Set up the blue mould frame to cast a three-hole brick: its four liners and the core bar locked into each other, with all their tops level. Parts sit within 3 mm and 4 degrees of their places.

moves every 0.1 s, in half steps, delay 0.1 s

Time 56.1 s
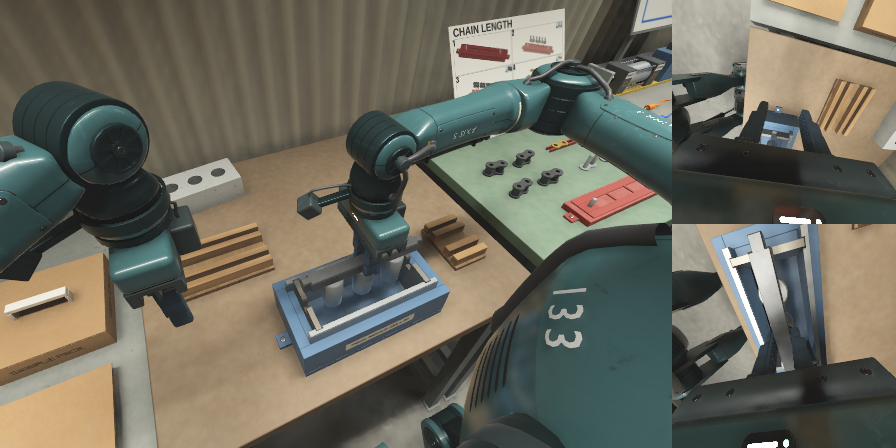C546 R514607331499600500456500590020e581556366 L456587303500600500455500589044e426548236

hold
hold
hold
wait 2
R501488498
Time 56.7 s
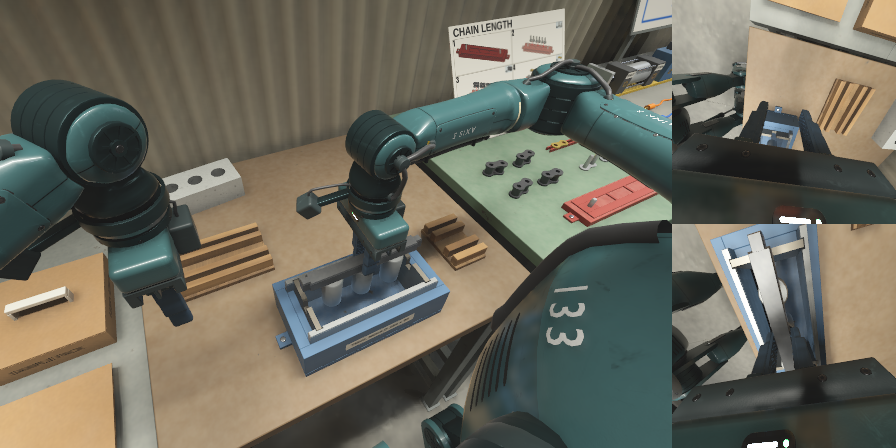C546 R513607331499600500456500590020e581555366 L457587303500600500455500589044e426548236

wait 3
R501506498
R501524498
R503534499
R500528500
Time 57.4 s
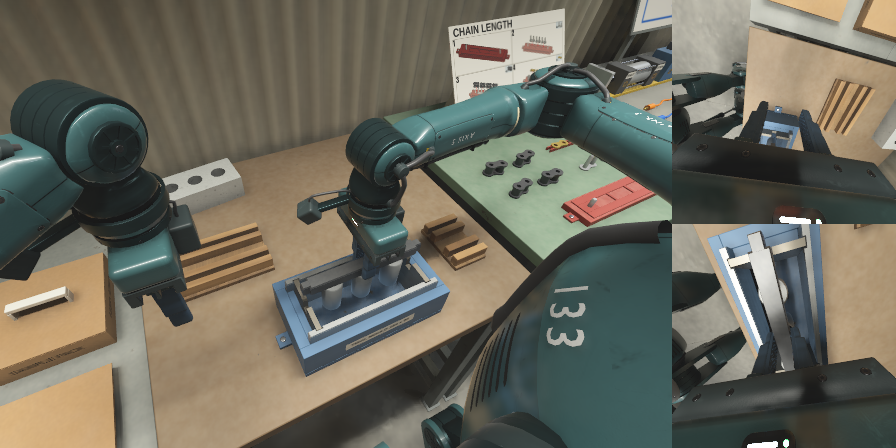C546 R514611331499600500456500590020e581557366 L457587303500600500455500589044e426548236

R501518498
R501510498
R501508498
R500510500
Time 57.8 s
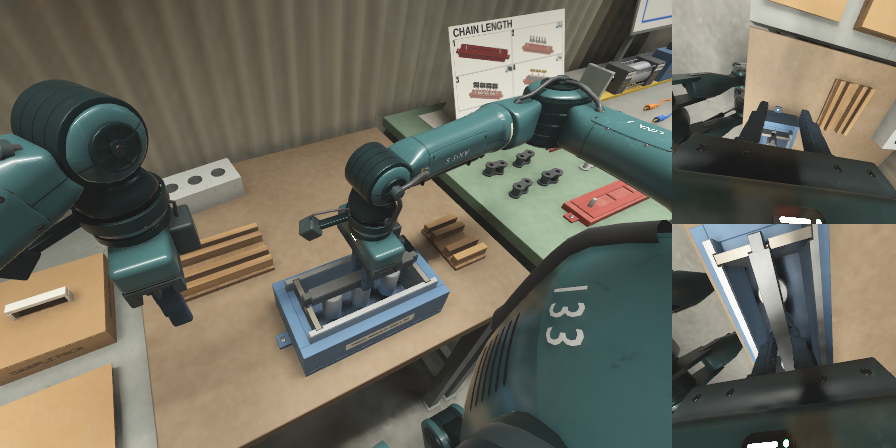C546 R514618331499600500456500590020e581561366 L456587303500600500455500589044e426548236

R501512498
R501510498
R501500498
hold
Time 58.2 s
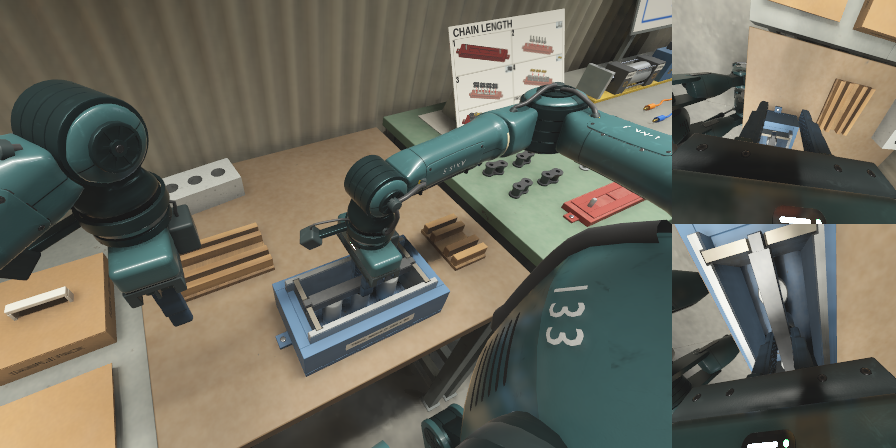C546 R514623331499600500456500590020e581563366 L456587303500600500455500589044e426548236

hold
R501500498500500500518
hold
hold
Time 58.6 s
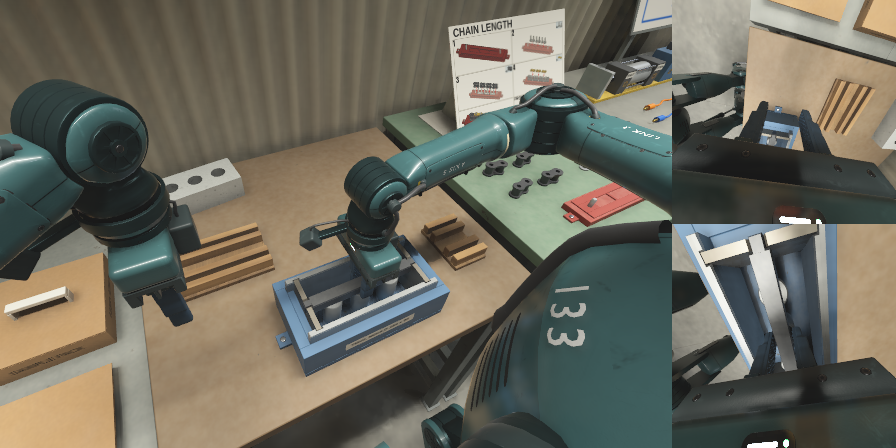C546 R513623331499600500456499590029e581563366 L457587303500600500455500589044e426548236

hold
hold
hold
hold
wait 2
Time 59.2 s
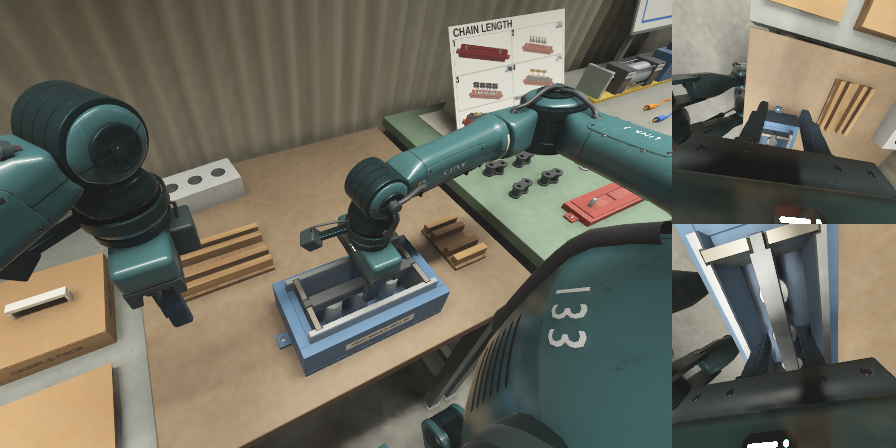C546 R514623331499600500456500590038e581564366 L457587303500600500455500589044e426548236

hold
R499502502
hold
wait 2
R500480500500500500506
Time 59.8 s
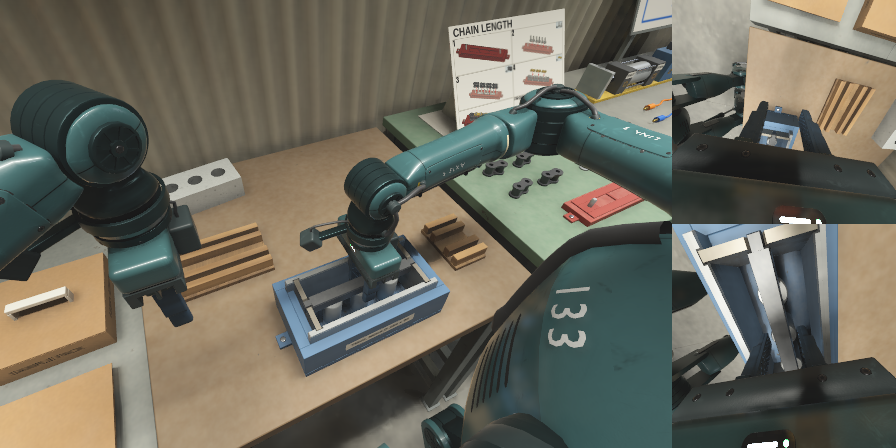C546 R513623331499600500456500590038e581564366 L457587303500600500455500589044e426548236

R500456500e500472504
R507430503e508458508
R520416509e518454510
R542416518e544456515
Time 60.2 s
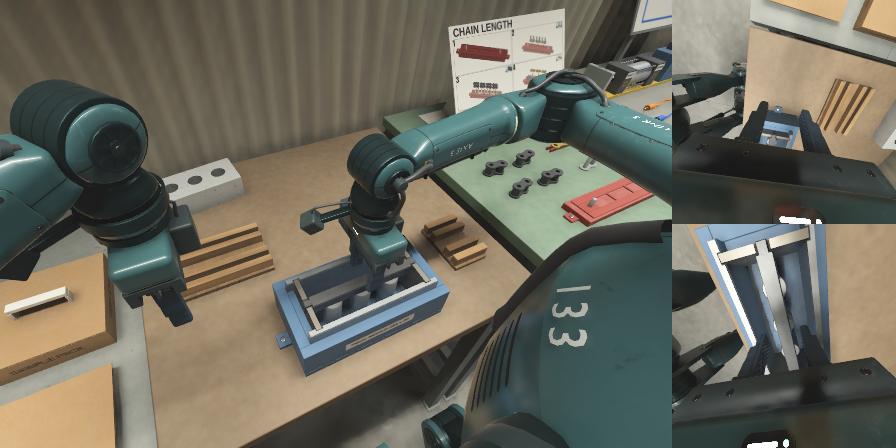C546 R515612331499600500456499590044e581559366 L457587303500600500455500589044e426548236

R564428528
R581440535
R590452539
R592460540
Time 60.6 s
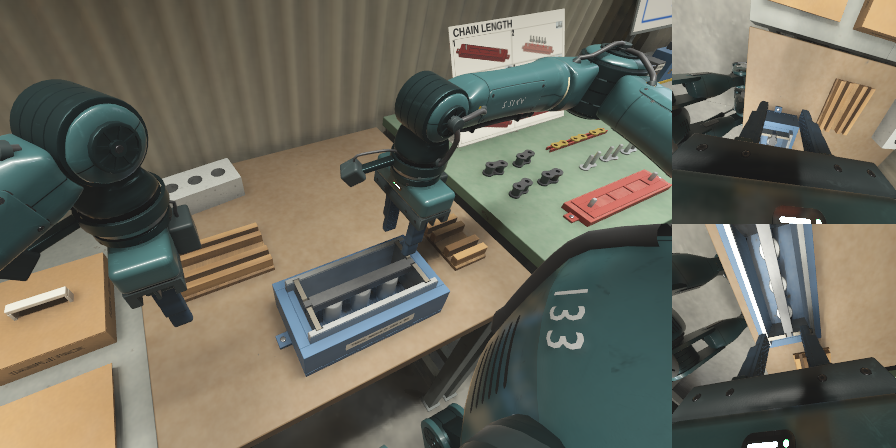C546 R529598338499600500456499590044e595551370 L457587303500600500455500589044e426548236

R592462540
R586464538
R579468535
R559476526
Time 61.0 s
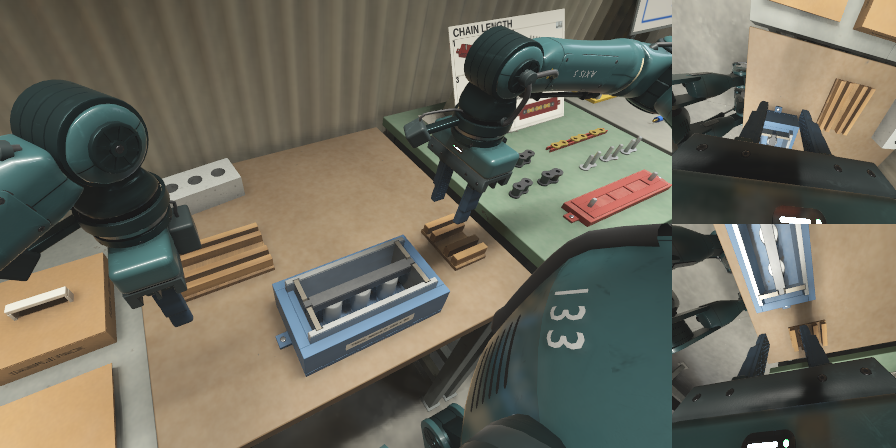C546 R548590346499600500456499590044e617548369 L457587303500600500455500589044e426548236

R538484517
R518492508
hold
hold
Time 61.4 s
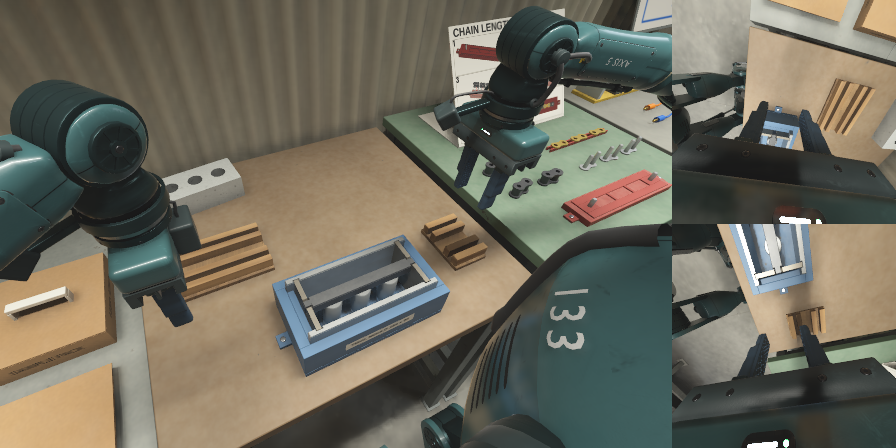C546 R555587349499600500456499590044e627547366 L457587303500600500455500589044e426548236

hold
hold
hold
hold
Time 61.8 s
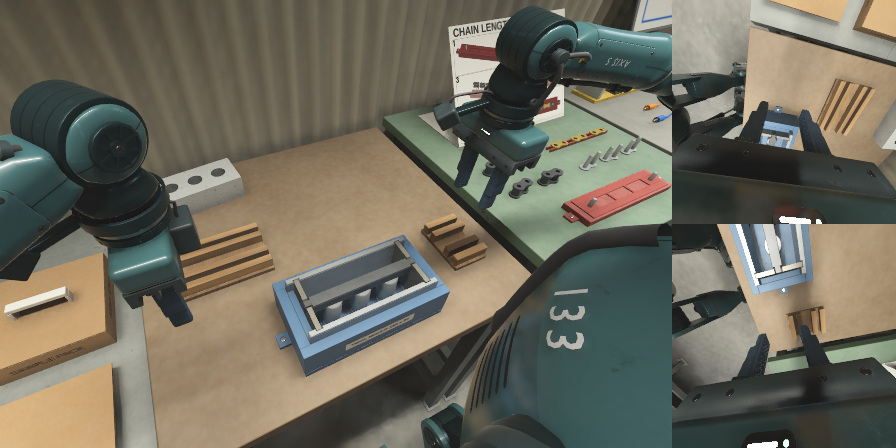C546 R555587349499600500456499590044e627547366 L457587303500600500455500589044e426548236

hold
hold
hold
